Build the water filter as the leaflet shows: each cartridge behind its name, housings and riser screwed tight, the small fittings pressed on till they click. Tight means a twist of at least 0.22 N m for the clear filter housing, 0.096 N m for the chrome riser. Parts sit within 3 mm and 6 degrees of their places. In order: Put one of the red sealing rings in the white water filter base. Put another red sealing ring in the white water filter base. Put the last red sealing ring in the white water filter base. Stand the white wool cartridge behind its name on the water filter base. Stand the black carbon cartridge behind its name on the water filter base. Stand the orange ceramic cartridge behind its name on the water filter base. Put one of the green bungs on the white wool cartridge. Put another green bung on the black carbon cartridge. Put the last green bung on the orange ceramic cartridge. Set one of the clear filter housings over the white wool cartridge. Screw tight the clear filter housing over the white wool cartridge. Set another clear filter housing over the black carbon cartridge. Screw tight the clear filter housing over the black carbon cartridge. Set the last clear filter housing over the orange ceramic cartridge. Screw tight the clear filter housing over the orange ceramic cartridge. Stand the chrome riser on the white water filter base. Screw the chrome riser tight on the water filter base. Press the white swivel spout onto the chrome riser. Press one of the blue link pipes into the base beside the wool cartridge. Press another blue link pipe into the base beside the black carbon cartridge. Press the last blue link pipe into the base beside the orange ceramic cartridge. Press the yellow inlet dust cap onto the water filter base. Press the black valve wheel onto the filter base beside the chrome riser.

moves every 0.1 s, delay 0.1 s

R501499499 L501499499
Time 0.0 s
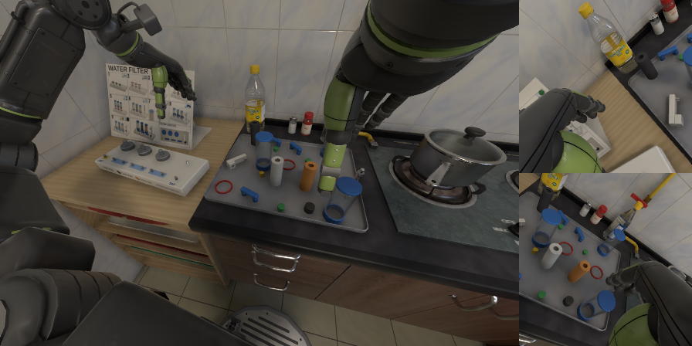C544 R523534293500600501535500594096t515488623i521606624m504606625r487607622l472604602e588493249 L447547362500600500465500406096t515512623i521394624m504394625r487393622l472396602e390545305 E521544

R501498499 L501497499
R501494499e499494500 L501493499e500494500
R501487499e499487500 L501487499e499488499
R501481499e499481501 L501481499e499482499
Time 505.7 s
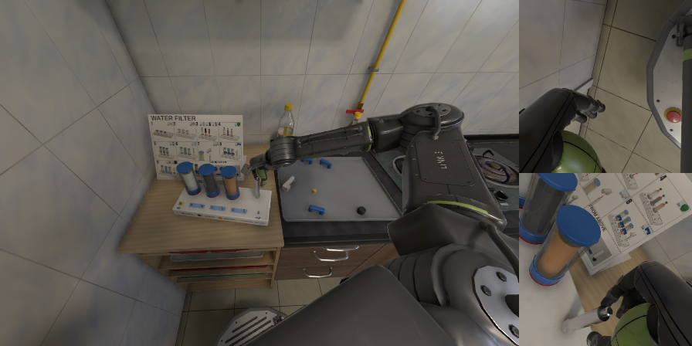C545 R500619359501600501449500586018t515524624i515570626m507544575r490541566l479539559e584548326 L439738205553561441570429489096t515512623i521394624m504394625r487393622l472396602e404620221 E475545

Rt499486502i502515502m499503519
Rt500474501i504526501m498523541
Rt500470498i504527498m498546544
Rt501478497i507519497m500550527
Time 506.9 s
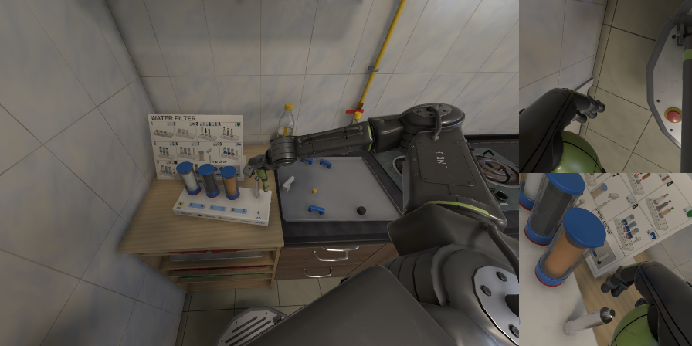C545 R499619358500600500440500580074t515502625i524590625m506592625r490541566l479539559e585548326 L438738204553561441570429489096t515512623i521394624m504394625r487393622l472396602e404620221 E475545

R501498499500481500500t500512500i500488500m500488500
R501498499500484501500t500512500i500489500m500488500
R501499499500490501500t500511500i500488500m500488500e503496498
Rt500509500i500488500m500488500
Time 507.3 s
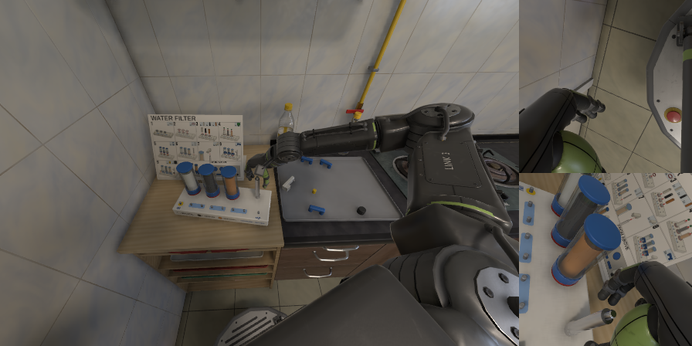C545 R499619358500600500423500564044t515517625i524575626m506576625r490541566l479539559e587547325 L438738204553561441570429489096t515512623i521394624m504394625r487393622l472396602e404620221 E475545

Rt500509500i500494500m500490500
Rt500503500i500496500m500495500
Rt500504500m500497500
Rt500503499i500497499m500498499
Rt500502500i500498500m500499500
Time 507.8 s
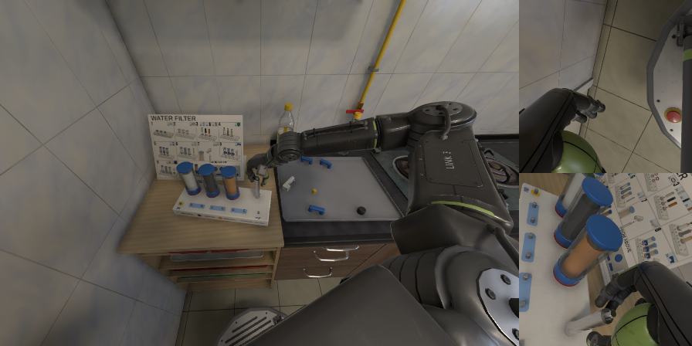C545 R499619358500600500423500564027t515525625i524566626m506567625r490541566l479539559e587547325 L438738204553561441570429489096t515512623i521394624m504394625r487393622l472396602e404620221 E475545

Rt500505500i500495500m500495500
hold
Rt500505500i500495500m500495500
Rt500505500i500495500m500495500
R500499498500501499500t500505500i500499500m500495500
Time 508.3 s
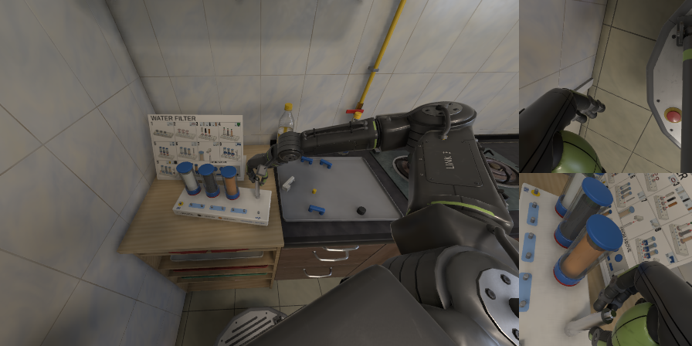C545 R499619358500600500423500564015t515531625i524561626m506561625r490541566l479539559e587547325 L439738204553561441570429489096t515512623i521394624m504394625r487393622l472396602e404620221 E475545

R500499498500502499500t500503500m500500499
R500499498500502500500t500506498i499495498m500497498r500500499
R501499499500502500500t501512496i499491497m500494497r500500497l500500497
R501499499500503500500m500493497l501500497
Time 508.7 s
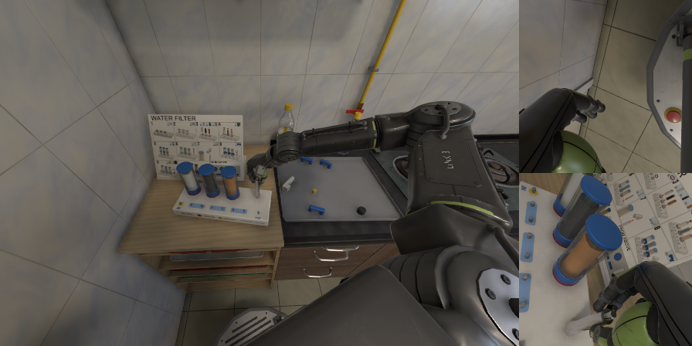C545 R499619358500600500424500566012t515534624i524560626m506560625r490541566l479539559e587547325 L438738204553561441570429489096t515512623i521394624m504394625r487393622l472396602e404620221 E475545

R500499499500505500500r500500497
R500499499501505500500m499493497r500500497l501501498
R500499499501504500500t501512496i498492498r500500497l501500498
R500499499500502500500t502512496r500500497l500500498
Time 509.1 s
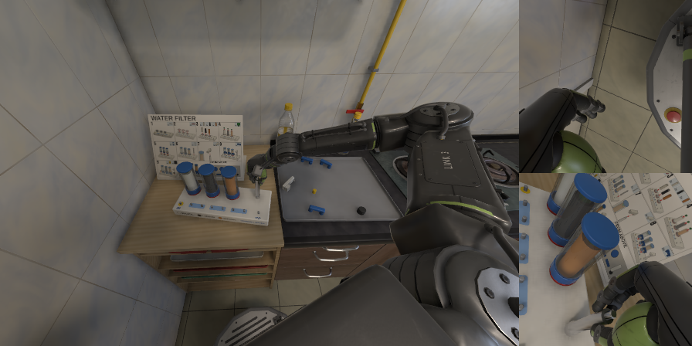C545 R499619358500600500428500570010t515534624i525559625m507560625r490540562l479539556e586547325 L439738204553561441570429489096t515512623i521394624m504394625r487393622l472396602e404620221 E475545

Rr500500497l500500498
Rt503513496m500493497l500500498
Ri498492497r500501497l500501498
Rt503514495
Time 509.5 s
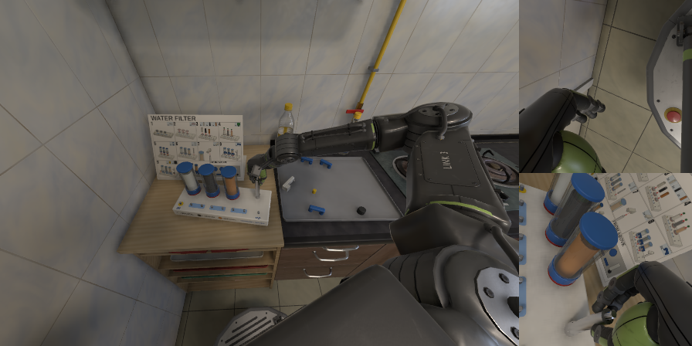C545 R499619358500600500430500571010t515534624i524559626m506559625r490541558l479540552e586547325 L438738204553561441570429489096t515512623i521394624m504394625r487393622l472396602e404620221 E475545

Rt504521492i497488496m499489496l500501499
R501499499500501500500t504524490i497487495m499488495r499501499l500501499
R501499499500503500500t504525490i497486495
R500499499500504500500i497486494r500502499
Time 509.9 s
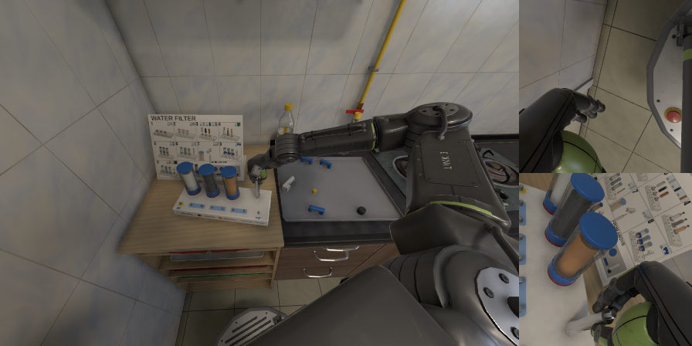C545 R499619358500600500431500572009t514535624i524559626m505558625r490542556l478541551e586547325 L439738204553561441570429489096t515512623i521394624m504394625r487393622l472396602e404620221 E475545

R500499499500505500500t505525489m500488494
R500499499500507500500t505526489i497486494
R500498499501508500500
R500498499501508500500
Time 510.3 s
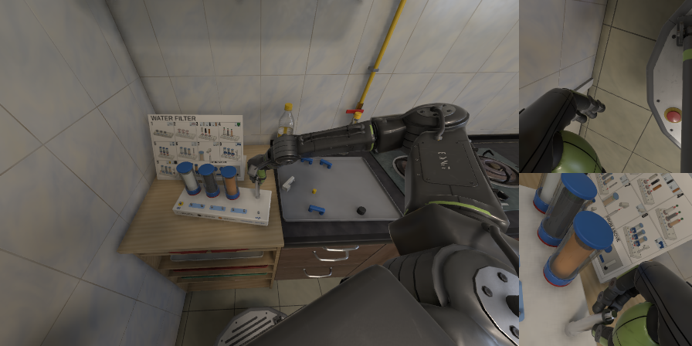C545 R498619358500600500437500577009t513535624i524558625m505558625r490543556l478541551e586548326 L438738204553561441570429489096t515512623i521394624m504394625r487393622l472396602e404620221 E475545

R500499500500507500500
R500498500500507500500t508526489
R500498500500507500500
R500499500500505500500
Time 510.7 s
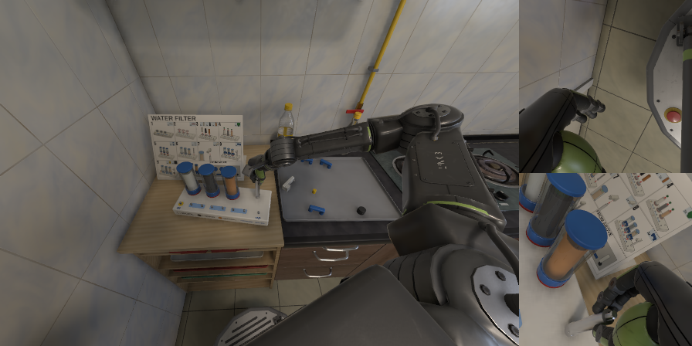C545 R498619359500600500446500584008t513535624i524557625m505558625r490543556l478541551e584548327 L438738205553561441570429489096t515512623i521394624m504394625r487393622l472396602e404620221 E475545

R500499500500503499500
hold
R501498500500501500500
Rt509527488
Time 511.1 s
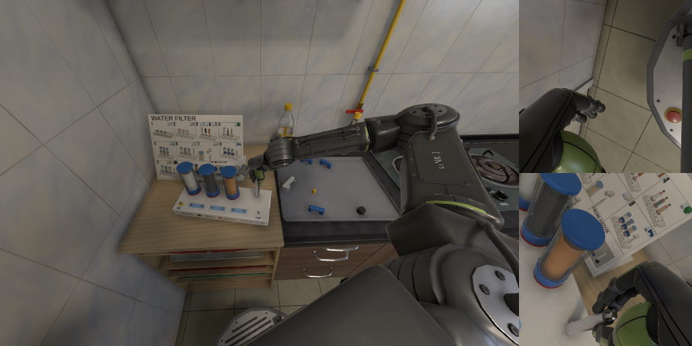C545 R498619359500600500449500586008t513535624i524557625m505558625r490543556l478541551e583548327 L438738205553561441570429489096t515512623i521394624m504394625r487393622l472396602e404620222 E475545

hold
R500499500500501500500
R500499500500503500500
R500498500500505500500
R500498500500507500500e496497502
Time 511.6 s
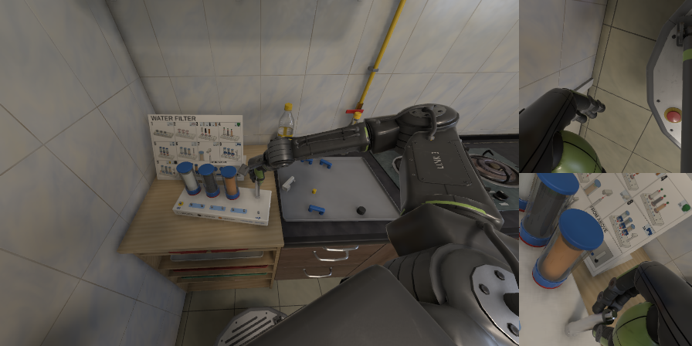C545 R498619359500600500451500587008t513535624i524557625m505558625r490543556l478541551e583549327 L438738205553561441570429489096t515512623i521394624m504394625r487393622l472396602e404620222 E475545

R500498500501508500500t510527488i497486494m500487493
R500498500501509500500
R500498500500509500500
R500498500500508500500
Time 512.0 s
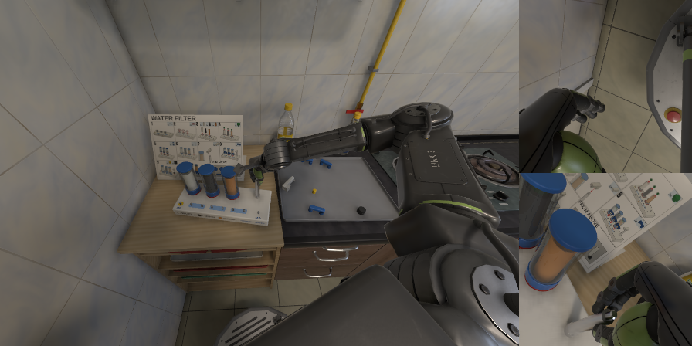C545 R498620359500600500463500593008t513535624i524557625m506559625r490543556l478541551e580548328 L438738205553561441570429489096t515512623i521394624m504394625r487393622l472396602e404620222 E475545

R500498500500507500500
R500498500500506500500t512527488
R500498500500505500500
hold
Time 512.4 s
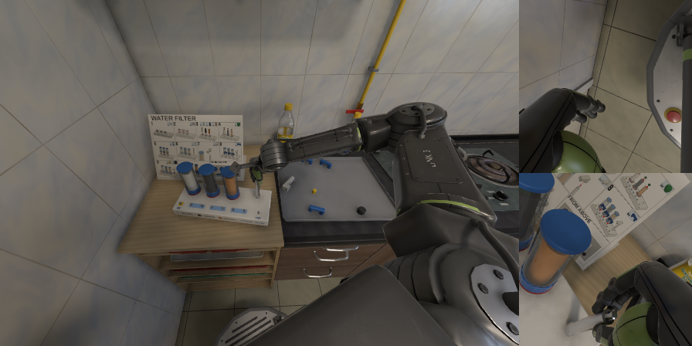C545 R498620359500600500470500595008t512535624i524557625m506559625r490543556l478541551e579549329 L438738205553561441570429489096t515512623i521394624m504394625r487393622l472396602e404620222 E475545

hold
R500498500500502500500
R500498500500504500500
R500498500501505500500
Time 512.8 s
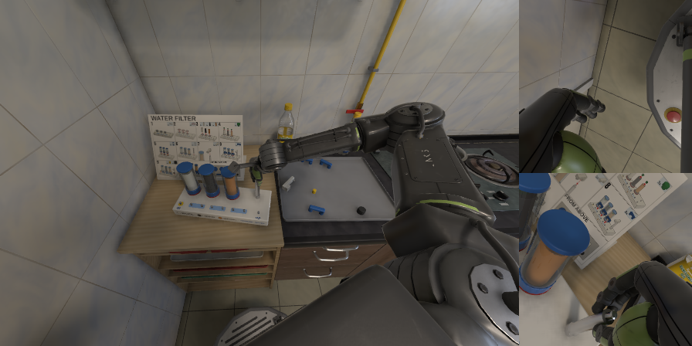C545 R498620359500600499473500596008t513535624i524557625m506559625r490543556l478541551e578549329 L438738205553561441570429489096t515512623i521394624m504394625r487393622l472396602e404620222 E475545

R500498500501506500500t513528488
R500498500500506500500
R500498501500505500500
hold
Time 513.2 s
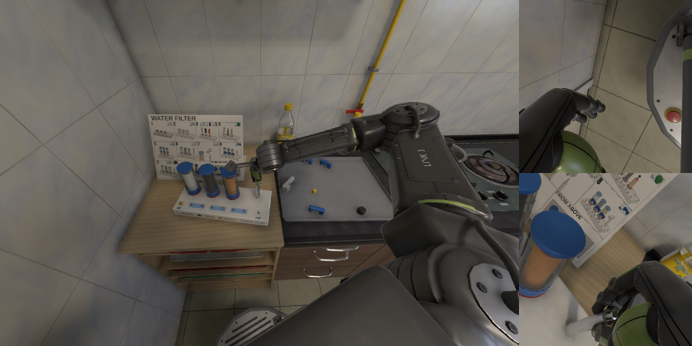C545 R498620359500600500481500598008t514535624i524556625m506559625r490543556l478541551e576549330 L438738205553561441570429489096t515512623i521394624m504394625r487393622l472396602e404620222 E475545

hold
R500499499500500500500
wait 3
R500499499500500500500
hold
hold
Rt512528488m500486493
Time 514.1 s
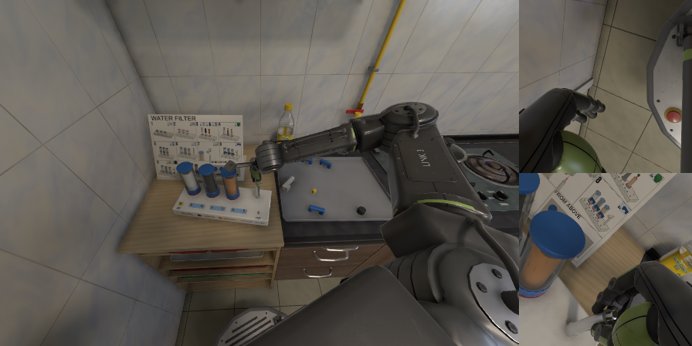C545 R498620359500600500480500598009t516534624i525557625m507559625r490543556l478541551e576549330 L438738205553561441570429489096t515512623i521394624m504394625r487393622l472396602e404620221 E475545

Rt512527488
Rt506513496i498494498m500493497
Rt499500500i499500500m499500500
Rt499498500i500502500m499502500
Rt499496500i500504500m499504500
Rt500490500i501512500m500511500r500498502l500499501
Rt500490500i500512500m500511500r500499504l500499503
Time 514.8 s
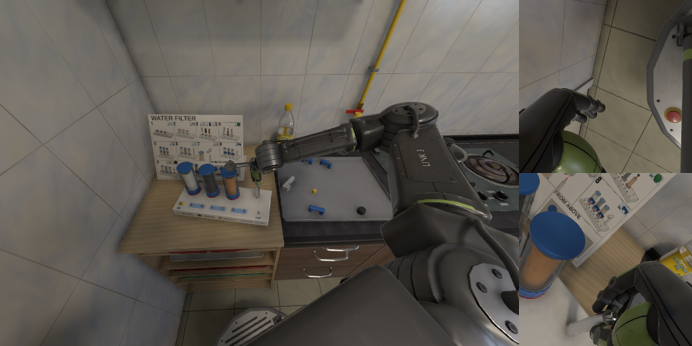C545 R498620358500600500481500598016t514530624i524561625m505563625r490543556l478541551e576549330 L439738204553561441570429489096t515512623i521394624m504394625r487393622l472396602e404620221 E475545

Rt501494500i499507500m501506500r500497504l501497504
Rm501501500r500499506l501499505
hold
Rt500501500m500499500r500500504l500500502
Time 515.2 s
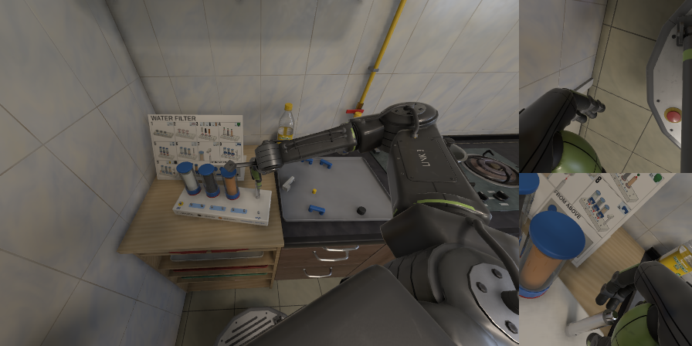C545 R498620358500600500481500598033t515523624i524570625m506571625r490540562l479539556e576549330 L439738204553561441570429489096t515512623i521394624m504394625r487393622l472396602e404620221 E475545

Rl500500502
Rr500500502
Rl500500502
hold
Rt500499500i500502500m500501500
R501491499t500487500i500513500m500513500
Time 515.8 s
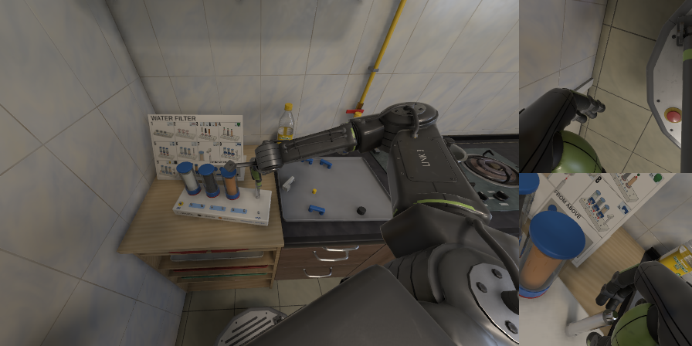C545 R498620358500600500481500598032t515523624i524570625m506570625r490540566l479539559e576549330 L439738204553561441570429489096t515512623i521394624m504394625r487393622l472396602e404620221 E475545

R501480500500501500500t500475500i500525500m500525500
R500474500t500470499i500526501m500529500
R500475500500499500500
R502480500500495501500i500508499
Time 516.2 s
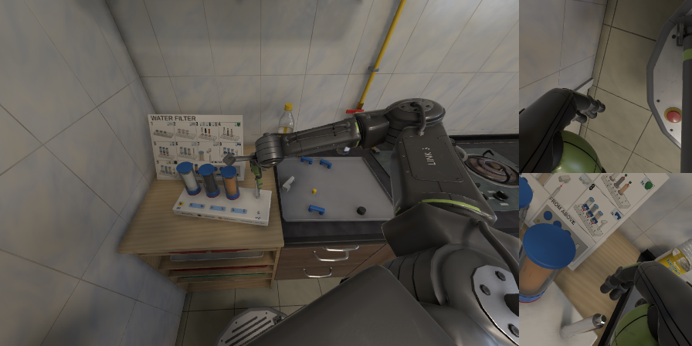C545 R498613359500600500481500598080t515500625i524595626m506595626r490540566l479539560e577546329 L439738204553561441570429489096t515512623i521394624m504394625r487393622l472396602e404620221 E475545

R505486499500492502500t500498500
R509489499499489504500
R515489500498486504500
R521489500497484505500
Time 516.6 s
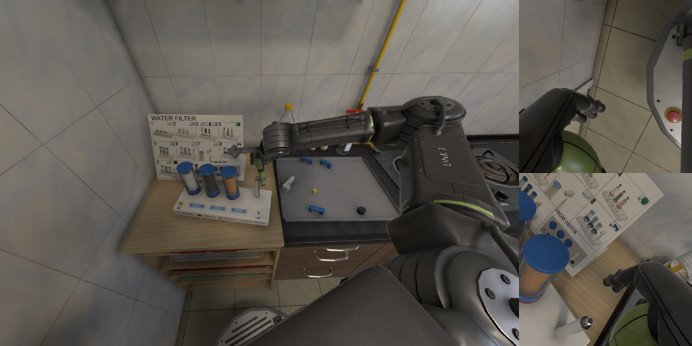C545 R501606359496600499468500595096t515490624i524602625m506603625r490540566l479539560e588545324 L439738204553561441570429489096t515512623i521394624m504394625r487393622l472396602e404620221 E475545

R526490500497483505500
R530491501497482505500
R533492501497482504500
R536493501497483504500
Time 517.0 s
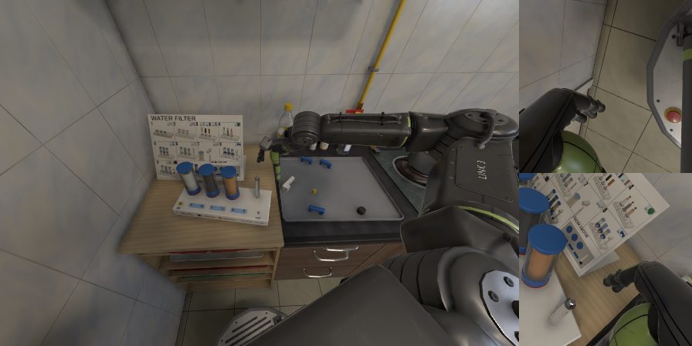C545 R510603359491599494448501585096t515491624i524602625m506603625r490540566l479539560e599547316 L438738204553561441570429489096t515512623i521394624m504394625r487393622l472396602e404620221 E475545

R536494501497484504500
R535495501497484504500
R532495501497483503500
R531496501496483503500
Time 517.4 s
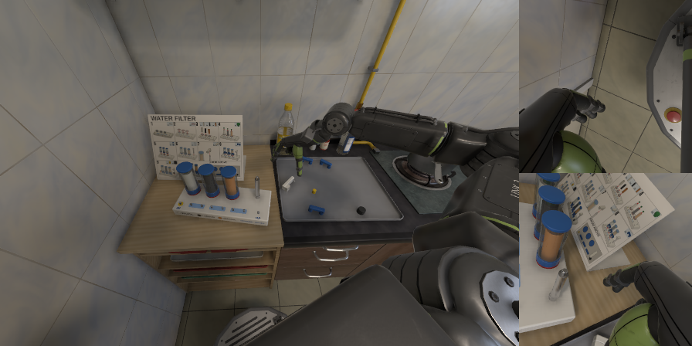C545 R527600359488598486426500568096t515491624i524602625m506603625r490540566l479539560e611552304 L438738205553561441570430489096t515512623i521394624m504394625r487393622l472396602e404620222 E475545

R531496501496483503500
R529495500497486502500
R524495500498489501500
R516497499498493501500
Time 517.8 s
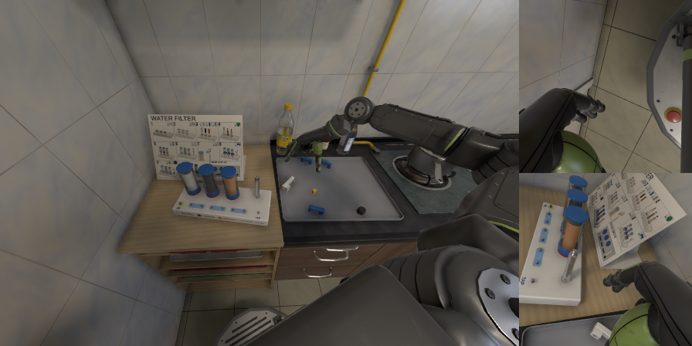C545 R540599360488597479413500550096t515491624i524602625m506603625r490540566l479539560e613553301 L438738205553561441570430489096t515512623i521394624m504394625r487393622l472396602e404620221 E475545

R507498499
hold
hold
hold
hold
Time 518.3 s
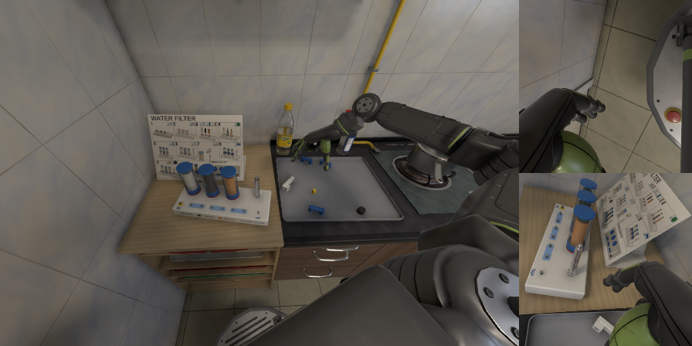C545 R543598360488597477411500546096t515491624i524602625m506603625r490540566l479539560e613553301 L438738205553561441570430489096t515512623i521394624m504394625r487393622l472396602e404620221 E475545

hold
R498499498
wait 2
R499499499
B502500505
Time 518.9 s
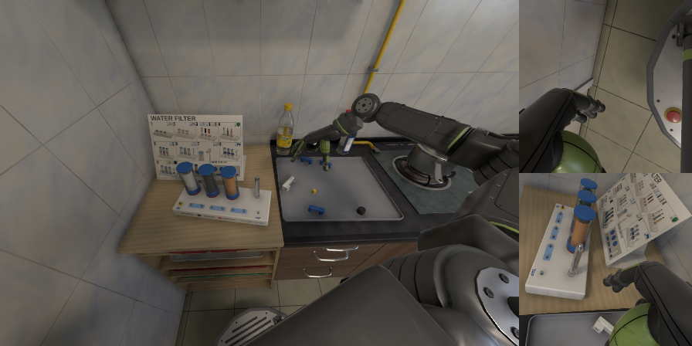C545 R543598360488597477411500546096t515491624i524602625m506603625r490540566l479539560e613553301 L438738205553561441570430489096t515512623i521394624m504394625r487393622l472396602e404620221 E475545

B507501517
B513501534
B519502549
B523503561
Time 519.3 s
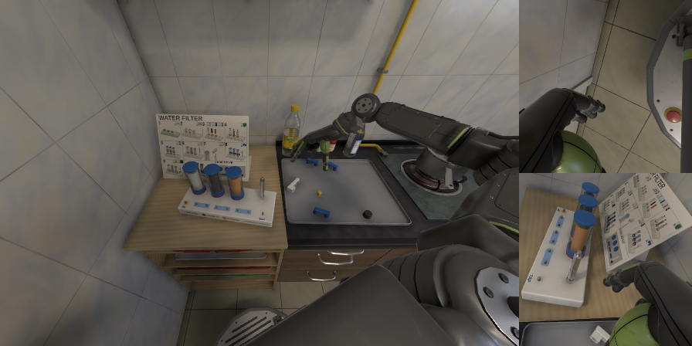C545 R543598360488597477411499546096t515491624i524602625m506603625r490540566l479539560e612553302 L438738205552562441570430489096t515512623i521394624m504394625r487393622l472396602e403620223 E475545

B526504567
B526504569
B525503565
B522503557
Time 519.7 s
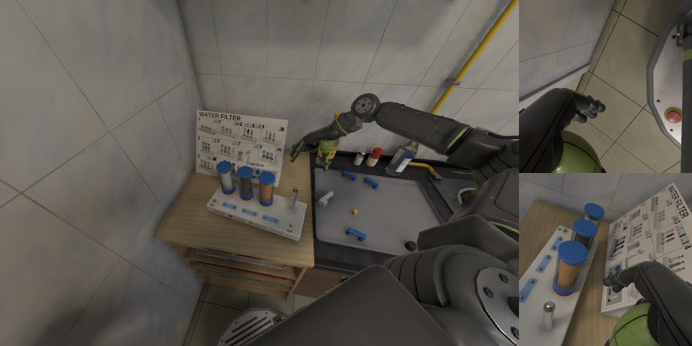C545 R543599359488597477411500546096t515491624i524602625m506603625r490540566l479539560e610553304 L438738204553561441570429489096t515512623i521394624m504394625r487393622l472396602e403620220 E475545

B517502545
B511501530
B505501512
hold
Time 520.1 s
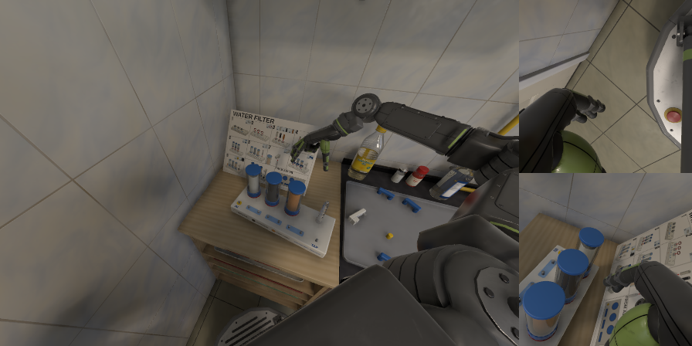C545 R543599359488597477411500546096t515491624i524602625m506603625r490540566l479539560e613553300 L439738204553561441570429489096t515512623i521394624m504394625r487393622l472396602e404620220 E475545

hold
hold
hold
hold
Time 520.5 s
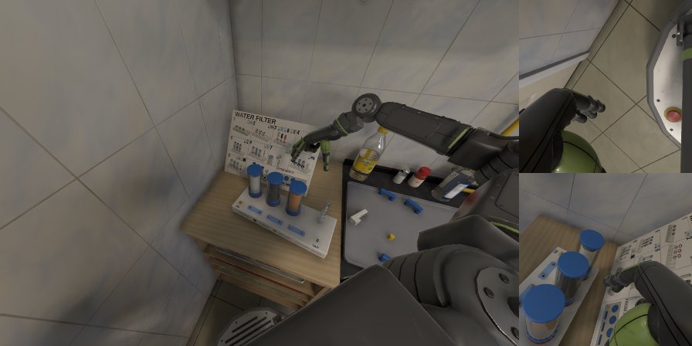C545 R543598360488597477411500546096t515491624i524602625m506603625r490540566l479539560e612553301 L438738205553561441570430489096t515512623i521394624m504394625r487393622l472396602e404620222 E475545

hold
hold
hold
R507504496500498500500
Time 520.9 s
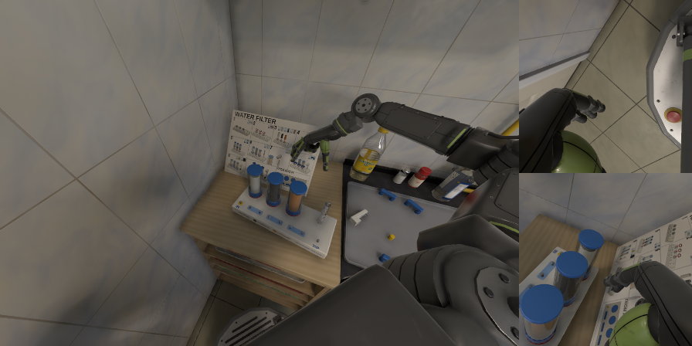C545 R543599360488597477411500546096t515491624i524602625m506603625r490540566l479539560e613553301 L438738205553561441570430489096t515512623i521394624m504394625r487393622l472396602e404620221 E475545

R516511493499495501500
R524518490497491501500
R530522488496488501500
R533524487496485501500
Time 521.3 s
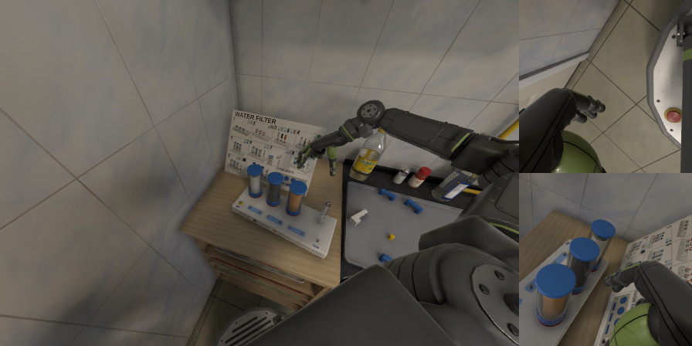C545 R553606356490596472406500535096t515491624i524602625m506603625r490540566l479539560e614554299 L438738205553561441570430489096t515512623i521394624m504394625r487393622l472396602e404620221 E475545

R533525487496484501500
R532524488495483501500
R530522488495483500500
R529522488495483500500
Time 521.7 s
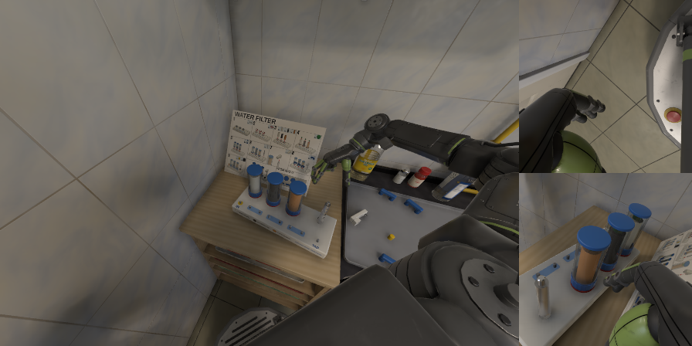C545 R565615351495594465401499514096t515491624i524602625m506603625r490540566l479539560e614555299 L438738205553561441570430489096t515512623i521394624m504394625r487393622l472396602e404620222 E475545

R529522488495483500500
R530522488495482499500
R530522488495482498500
R531523488496483498500
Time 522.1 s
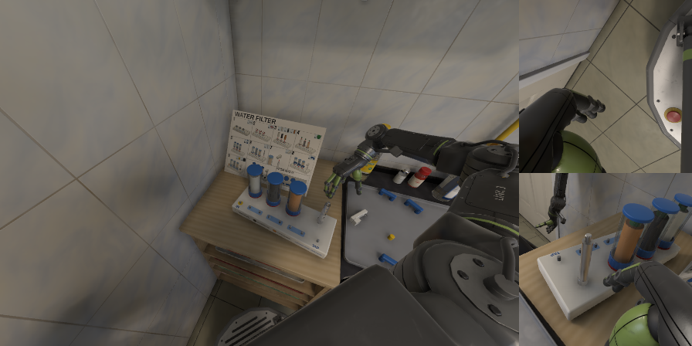C545 R580627346506590458401500485096t515491624i524602625m506603625r490540566l479539560e609558306 L438738205553561441570430489096t515512623i521394624m504394625r487393622l472396602e404620221 E475545

R532524487496483498500
R532524487496485498500e488508513
R529522488496487498500e488508512
R524517490498490499500e492508508
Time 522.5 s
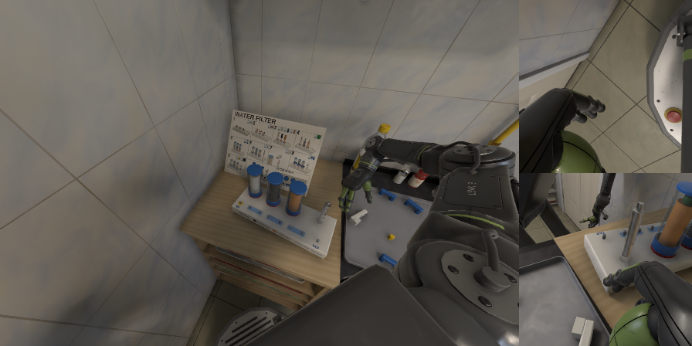C545 R594637341518587455407500464096t515491624i524602625m506603625r490540566l479539560e604562311 L438738204553561441570430489096t515512623i521394624m504394625r487393622l472396602e404620221 E475545

R517512492499493499500
R509506495
R503501498500499499500
hold
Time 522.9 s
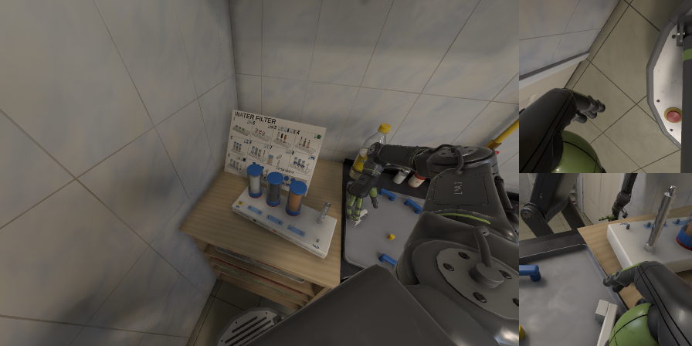C545 R599641338521587455409500458096t515491624i524602625m506603625r490540566l479539560e603563312 L438738204553561441570430489096t515512623i521394624m504394625r487393622l472396602e404620221 E475545

hold
R499499499500500500500
hold
R499499500500499500500
R499498503500498500500
R499498504
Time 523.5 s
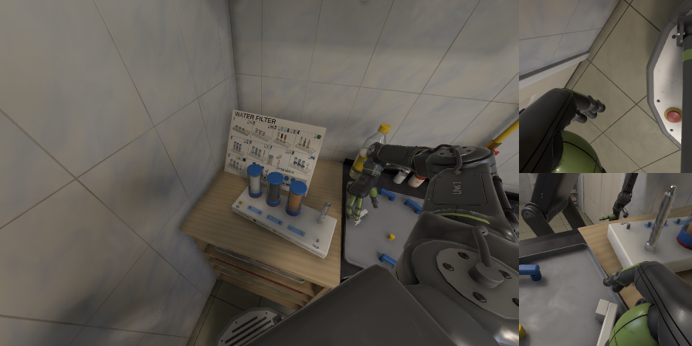C545 R599641339521587455410500457096t515491624i524602625m506603625r490540566l479539560e602564313 L438738205553561441570430489096t515512623i521394624m504394625r487393622l472396602e404620221 E475545

hold
hold
hold
hold
hold
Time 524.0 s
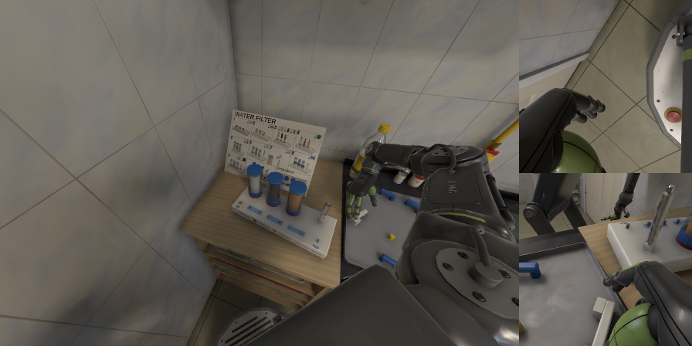C545 R599641340522587455410500456096t515491624i524602625m506603625r490540566l479539560e601564314 L438738204553561441570430489096t515512623i521394624m504394625r487393622l472396602e404620221 E475545

hold
R500498499
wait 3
R500509498
R500518498
R499520498
R499516499
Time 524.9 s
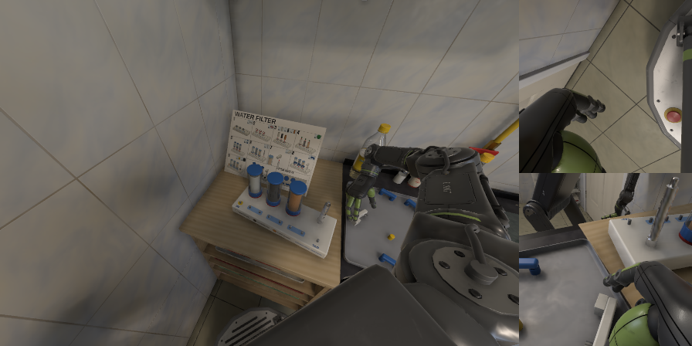C545 R599646340522587455410500456096t515491624i524602625m506603625r490540566l479539560e598568315 L438738205553561441570430489096t515512623i521394624m504394625r487393622l472396602e404620221 E475545

R500509499
hold
hold
Rm498502500
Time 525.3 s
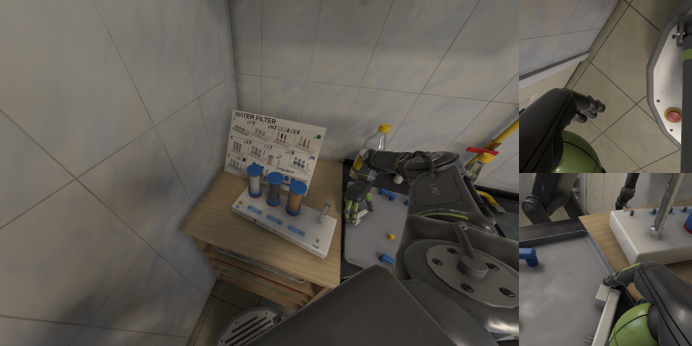C545 R600650340521587455410499456096t515491624i524602625m508602625r490540566l479539560e597570316 L438738205553561441570430489096t515512623i521394624m504394625r487393622l472396602e404620221 E475545

Rt500506501i500497500m498496500
Ri500497500
Rt500505500m499495500
Rt500503500m499495500
Rt500503499m499495500
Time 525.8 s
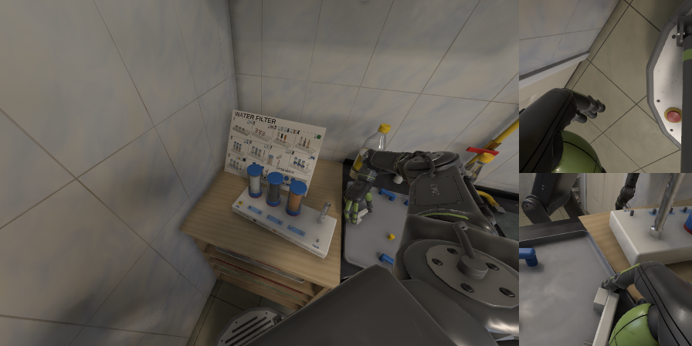C545 R599650340522587455410500456084t515497625i523596627m507597625r490540566l479539560e597570316 L438738205553561441570430489096t515512623i521394624m504394625r487393622l472396602e404620221 E475545

Rt500504500i500508498m500495500
Rt500499500m500495500
Rt500509501i500502499
Rt501530500i499489503m500488499r500500498l500501498
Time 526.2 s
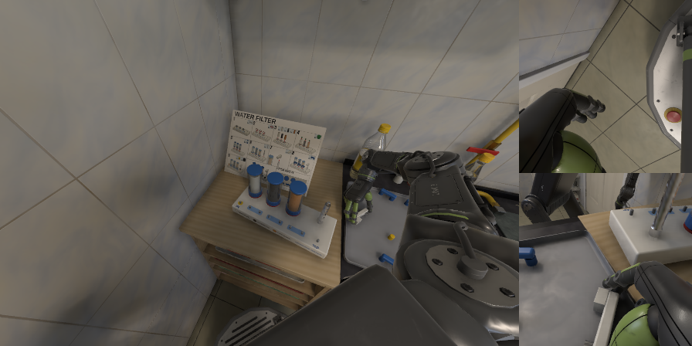C545 R599650340522587455410500456084t515498624i524601626m506593625r490540566l479539560e597570316 L438738204553561441570430489096t515512623i521394624m504394625r487393622l472396602e404620221 E475545

Rt502548494i499479504m500479497r500500497l501500497
R499497499t502548491i499479503m499473496l501501497
R499490499501500500500i499479502m499470495r500500497l501501498
R499482499502502500500r499500497l500500498
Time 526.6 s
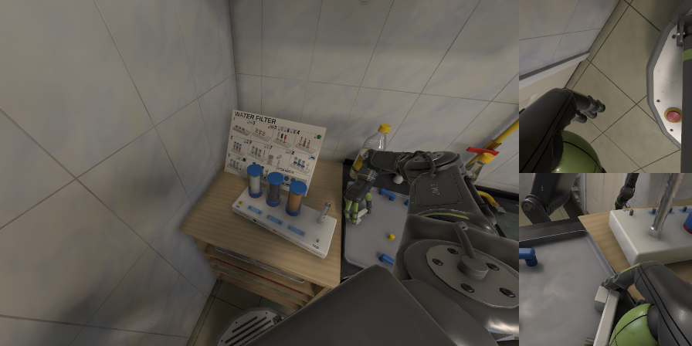C545 R599649340522587455410500456076t516505625i524596627m506595625r491540563l479540556e598568315 L438738204553561441570430489096t515512623i521394624m504394625r487393622l472396602e404620221 E475545

R496478500504505502500l500500498
R490477501506508503500r500500497l500500498
R481475505509511504500
R473472508510514504500r500501497l500501498
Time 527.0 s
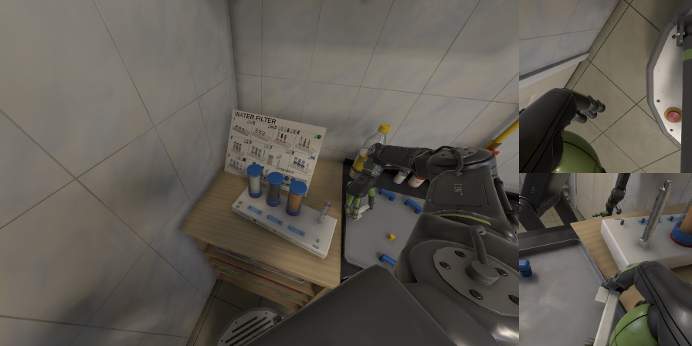C545 R596640341516590460407500464075t516505625i523595627m505595625r490540559l479540554e607561308 L438738204553561441570430489096t515512623i521394624m504394625r487393622l472396602e404620221 E475545

R466470510511514503500
R462471511511514503500
R464474510510513503500r500501499l500501498
R468479509509512502500
